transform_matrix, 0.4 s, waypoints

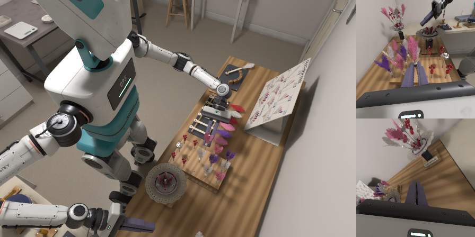R 376 -398 136, 84 20 -50, -30 -59 -75, 4. L 496 6 125, -8 -87 -48, -100 9 0, 11. Base. Camera 516 -488 1006, -18 55 -82, 96 29 -1
right matrix: 0.441 -0.304 0.845 0.376 -0.783 -0.590 0.196 -0.398 0.439 -0.748 -0.498 0.136; gripper: 0.004
left matrix: -0.042 -0.996 -0.075 0.496 -0.478 0.086 -0.874 0.006 0.877 0.000 -0.480 0.125; gripper: 0.011
base: 0.000 0.000 0.000

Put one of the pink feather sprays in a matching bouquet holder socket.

right matrix: 0.440 -0.304 0.845 0.376 -0.783 -0.590 0.196 -0.398 0.439 -0.748 -0.498 0.136; gripper: 0.007
left matrix: -0.006 -0.999 -0.054 0.494 -0.541 0.049 -0.839 0.000 0.841 0.024 -0.541 0.221; gripper: 0.009
